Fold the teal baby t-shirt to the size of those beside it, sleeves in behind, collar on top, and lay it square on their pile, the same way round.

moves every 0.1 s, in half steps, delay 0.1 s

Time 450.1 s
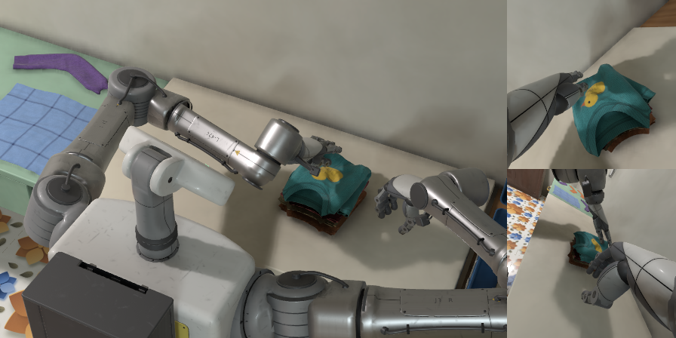C544 R580825552491599510438486577037t514524634i525577635m506578635r489578632e617758444 L540836589502600503443503418040t530396601i529345604m505334610r481343605e441786601

R488524519506482503500 L497510497
R491524519506482503500 L499510499
R491526519506482505500 L497510500
R491526519505484507500 L497510500
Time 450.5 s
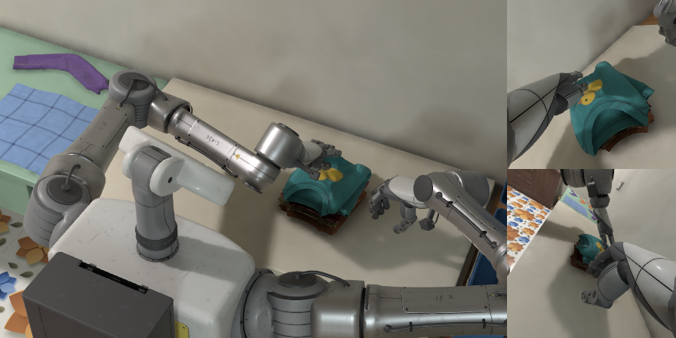C544 R579830556487598513430482569037t514524634i525577635m506578635r489578632e619764450 L540838589502600503443503418040t530396601i529345604m505334610r481343605e441788601

R492526517506484505500 L499508499
R491526516504484504500 L499508499
R489524515504486504500 L497508497
R489518515504486504500e501522531 L496508499
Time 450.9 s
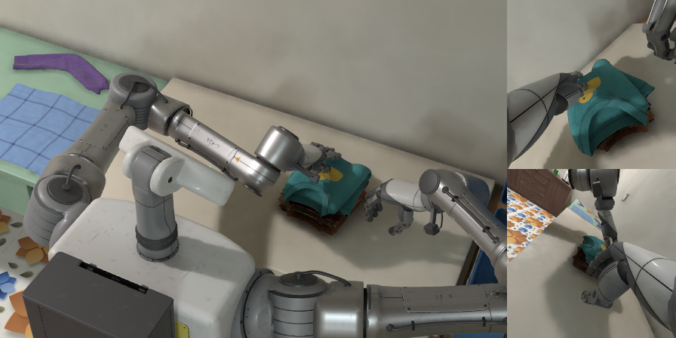C544 R577836560481597514423476559037t514524634i525577635m506578635r489578632e620771456 L540840589502600503443503418040t530396601i529345604m505334610r481343605e441789601

R488512510503488503500e501518528 L496508499e500500500
R485508511503490503500 L497506500
R483506509 L499504499
R483506509 L499506499
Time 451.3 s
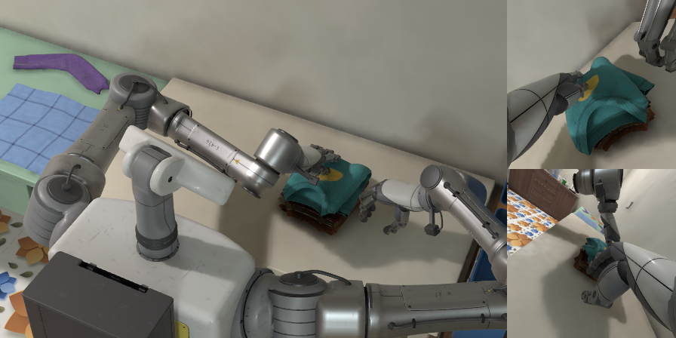C544 R575838562479597515420474554037t514524634i525577635m506578635r489578632e620774460 L540842589502600503443503418040t530396601i529345604m505334610r481343605e441789601

R485502508 L499504499
R486500506
L497502497
hold
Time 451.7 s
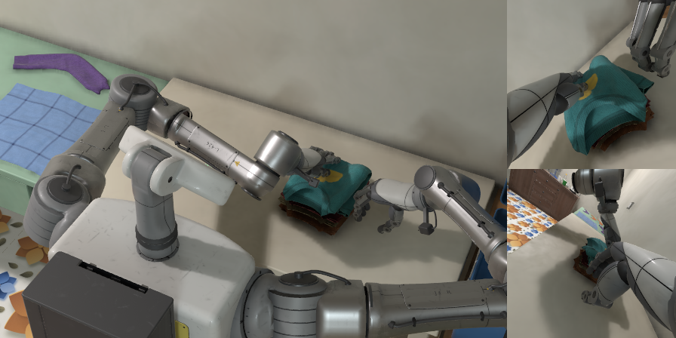C544 R573839563479597515420474554037t514524634i525577635m506578635r489578632e620774462 L540843589502600503443503418040t530396601i529345604m505334610r481343605e441790601

hold
L497498500
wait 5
R494498500
R493498502
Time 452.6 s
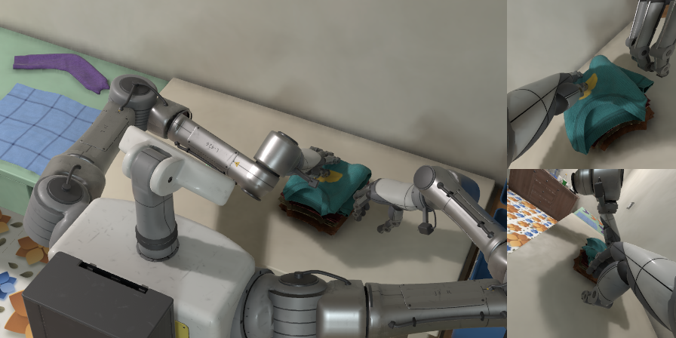C544 R572839563479597515420474554037t514524634i525577635m506578635r489578632e620774462 L540843589502600503443503418040t530396601i529345604m505334610r481343605e441790601

R492498503
R492496503
R492498503
R489498503
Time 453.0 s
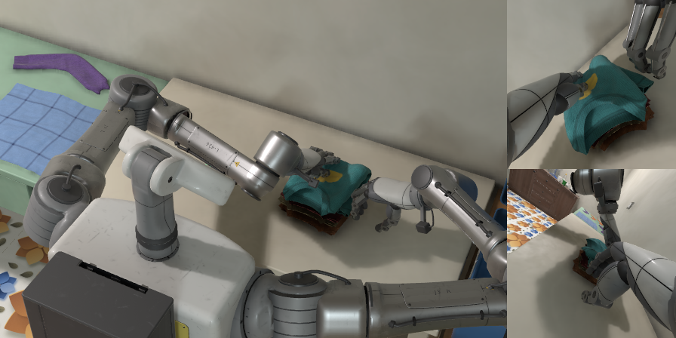C544 R571839564479597515420474554037t514524634i525577635m506578635r489578632e620775463 L540843589502600503443503418040t530396601i529345604m505334610r481343605e441790601

R487498505 L499498499
R489498506
R490498505
R487498505
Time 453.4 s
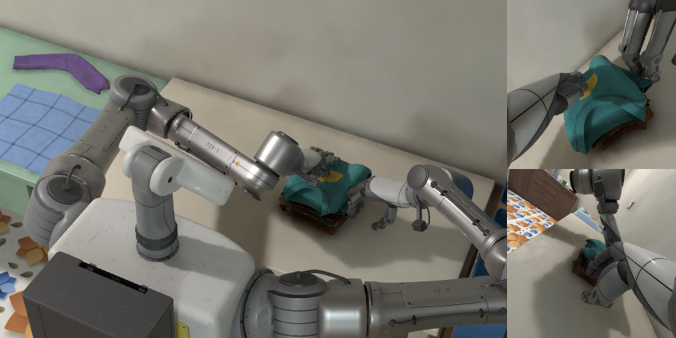C544 R569839565479597515420474554037t514524634i525577635m506578635r489578632e620775464 L540843589502600503443503418040t530396601i529345604m505334610r481343605e441790601

R487498505
R487498505
R489498506
R489498506
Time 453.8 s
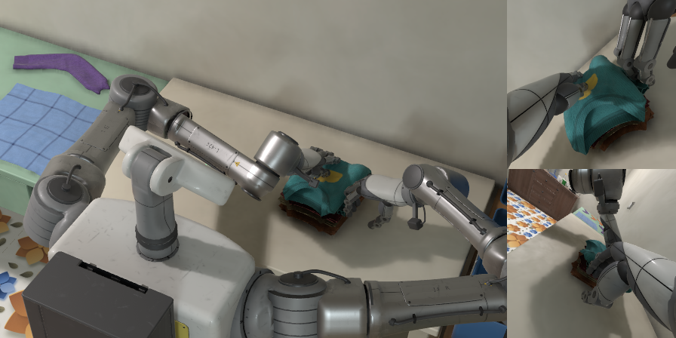C544 R567839567479597515420474554037t514524634i525577635m506578635r489578632e619775466 L540843589502600503443503418040t530396601i529345604m505334610r481343605e441790601

R487498505
R489498503
R490498505
R492498503
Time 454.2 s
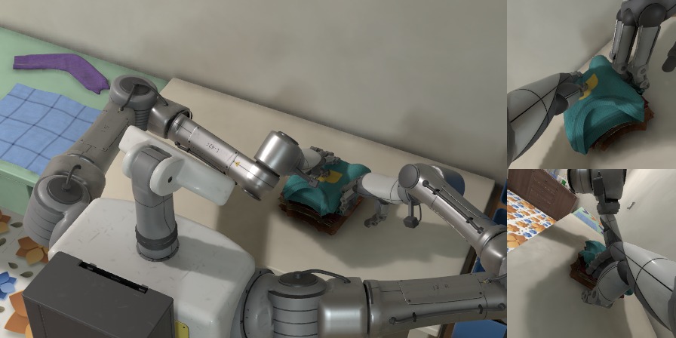C544 R566839568479597515420474554037t514524634i525577635m506578635r489578632e619776467 L540843589502600503443503418040t530396601i529345604m505334610r481343605e441790601

R492498503
hold
R494498500
hold
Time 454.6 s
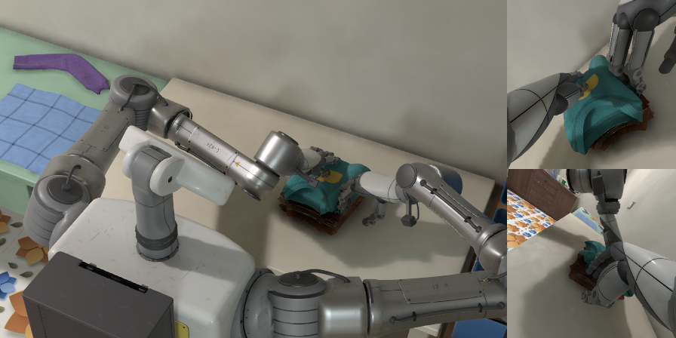C544 R565839569479597515420474554037t514524634i525577635m506578635r489578632e619776468 L540843589502600503443503418040t530396601i529345604m505334610r481343605e441790601

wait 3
R501496496 L497496500
R505494494 L497492500
R508492491e500492497 L499488499
R512492490 L497488497
